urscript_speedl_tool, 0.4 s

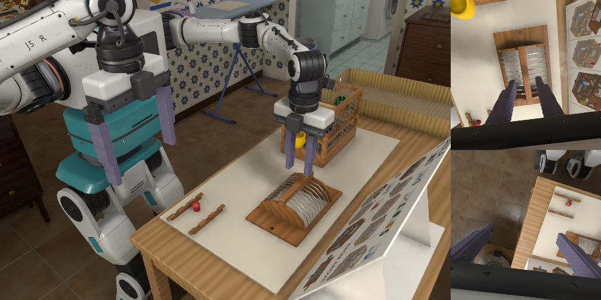R -163 350 522, 0 100 0, 54 0 84, 128. L 154 529 712, 0 100 1, 76 1 -65, 40. Base. Camera 670, -3 55 83, 100 5 0

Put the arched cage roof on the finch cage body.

speedl(in_tool([0.000, 0.000, 0.000, 0.00, 0.00, 0.00]), a=5) # right
rq_move(0) # right
speedl(in_tool([-0.001, -0.001, 0.017, 0.00, 0.00, 0.00]), a=5) # left
rq_move(176) # left
set_base([0.000, 0.000, 0.000])
